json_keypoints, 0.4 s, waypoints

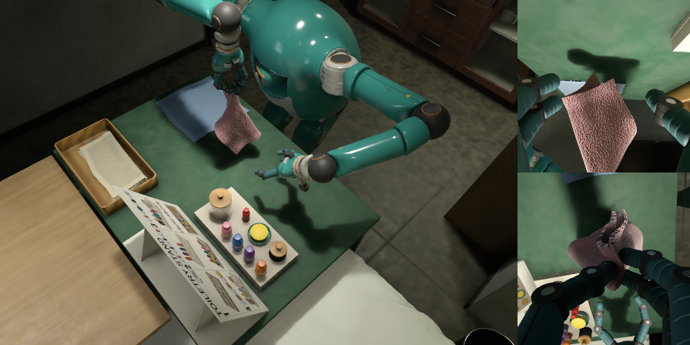R 396 67 275, 0 1 -100, -99 17 1, 0, tips 0 4 141, 12 21 146, -12 21 146. L 400 262 121, -2 -74 -68, 100 -3 1, 80, tips 0 49 145, 12 -48 147, -12 -48 147. Base. Camera 942 719 1057, -43 -40 -81, -73 68 5
{"right": {"points": [396.8, 65.8, 394.8, 406.2, 64.9, 274.8, 386.5, 68.2, 274.9], "thumb": [0.0, 4.3, 141.3], "index": [11.5, 21.4, 145.8], "middle": [-11.5, 20.8, 145.8]}, "left": {"points": [402.0, 350.6, 201.7, 449.5, 260.5, 121.0, 350.0, 263.6, 120.4], "thumb": [0.0, 48.8, 145.3], "index": [11.5, -48.1, 146.6], "middle": [-11.5, -47.5, 146.8]}, "base": [0.0, 0.0, 0.000]}

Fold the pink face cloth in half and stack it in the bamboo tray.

{"right": {"points": [397.5, 64.8, 394.8, 406.6, 62.0, 274.7, 387.8, 68.9, 274.8], "thumb": [0.0, 17.2, 133.4], "index": [11.5, 7.7, 141.2], "middle": [-11.5, 7.4, 141.5]}, "left": {"points": [402.0, 350.5, 201.8, 449.6, 260.5, 121.1, 349.9, 263.6, 120.4], "thumb": [0.0, 48.8, 145.2], "index": [11.5, -47.4, 146.9], "middle": [-11.5, -47.6, 147.4]}}
